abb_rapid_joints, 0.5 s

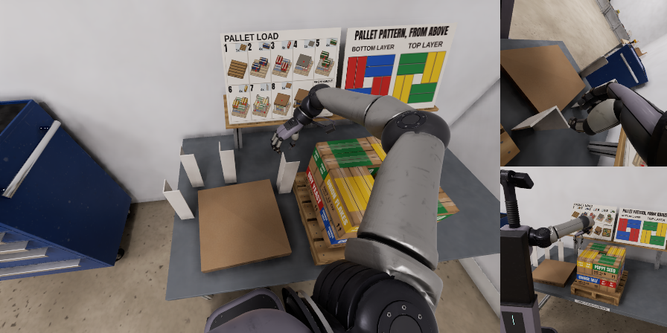R joints 114 56 38 65 -25 -71 -101, 506 -325 270, 0 -3 -100, 7 100 -3, 27, tips 13 20 104, 17 60 105, 3 61 105, -10 60 102. Torso joints 784. Base. Head -23 53. Camera 119 -32 788, 56 -23 -80, -39 -92 0
MoveAbsJ [114.1,55.7,37.7,65.2,-25.2,-71.2,-101.4], vmax, fine, tool0;
g_MoveTo 27.2;
Set_thumb [13.0,20.3,104.0];
Set_index [17.3,59.8,105.1];
Set_middle [3.4,60.6,105.0];
Set_ring [-10.3,59.8,102.4];
Set_torso [783.6];
Set_base [0.0,0.0,0.0];
Set_head [-22.9,52.8];

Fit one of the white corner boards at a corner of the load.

MoveAbsJ [112.5,57.4,37.8,65.4,-23.8,-69.5,-102.1], vmax, fine, tool0;
g_MoveTo 7.8;
Set_thumb [13.3,28.8,102.4];
Set_index [17.3,53.0,104.4];
Set_middle [3.4,55.3,104.7];
Set_ring [-10.3,59.7,102.3];
Set_base [0.0,0.1,0.0];
